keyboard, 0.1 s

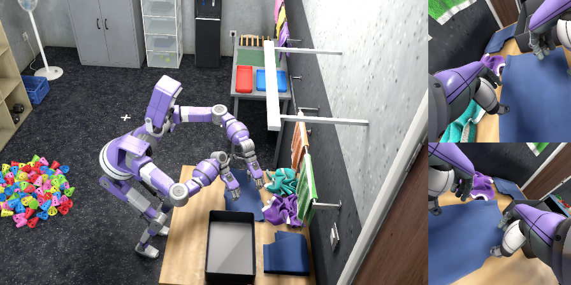R 129 1532 1345, 1 100 1, 62 1 -79, 52, tips 15 14 124, 21 80 125, 4 81 125, -12 81 121. L 248 1537 1418, 0 100 -1, -55 1 84, 52, tips 15 -13 124, 21 -80 126, 4 -81 125, -13 -81 122. Base. Camera 2391, 1 66 75, 100 -2 0

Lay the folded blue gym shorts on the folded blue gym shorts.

R> a3 f5 w5 e2 L> d2 f4 s8 e3
